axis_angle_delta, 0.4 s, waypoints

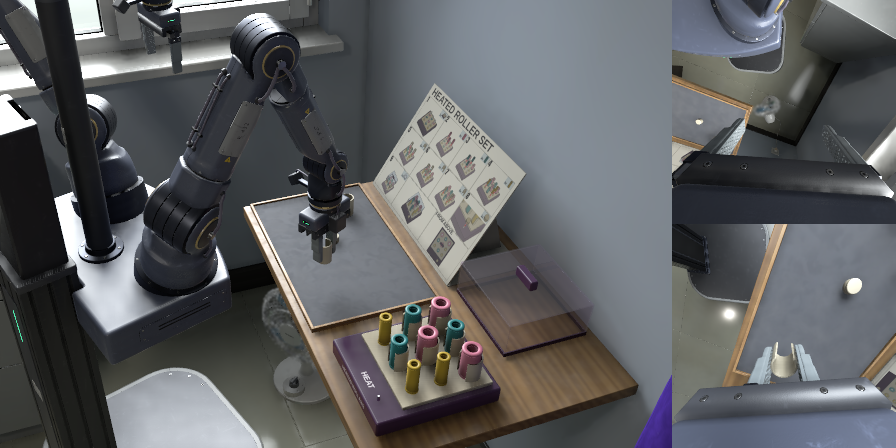R 357 -236 95, 0 0 -100, 98 19 0, 31. L 282 257 369, 0 0 -100, 0 100 0, 110. Base. Camera -458 -1268 1161, 51 62 -60, 78 -62 2

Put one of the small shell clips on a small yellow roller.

right position: -0.3 -7.8 4.3; rotation: 0.11 0.06 0.99 14.6; gripper: 2.3
left position: 0.0 -0.1 0.0
base: 0.0 0.0 0.0
